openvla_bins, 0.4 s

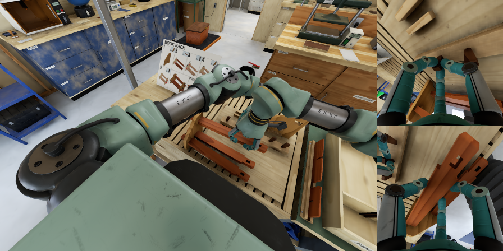R 217 58 517, 4 54 84, -59 69 -42, 41, tips 0 -35 147, 20 16 145, -20 16 144. L 279 -16 689, -32 37 87, 77 64 1, 9, tips 0 10 145, 13 -7 146, -12 -6 147. Base. Camera 612, 0 -59 -81

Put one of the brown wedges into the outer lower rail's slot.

128 128 128 128 128 128 48 128 128 128 128 128 128 128 128 128 128 113 108 128 128 128 0 128 126 128 127 128 128 129 128 128 128 128 128
